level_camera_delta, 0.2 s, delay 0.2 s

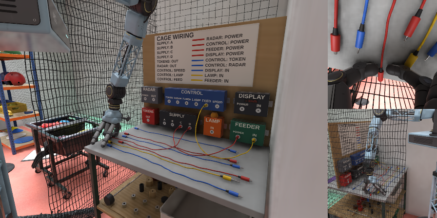R -305 386 948, -15 99 -1, -28 -5 -96, 14, tips 0 -20 156, 30 125 157, 0 18 160, -30 125 157. Base. Camera 390, 0 22 98, 100 0 0

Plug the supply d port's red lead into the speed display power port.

R500501500500500500494t500504501i500500500m500496500r500500499 B500500500
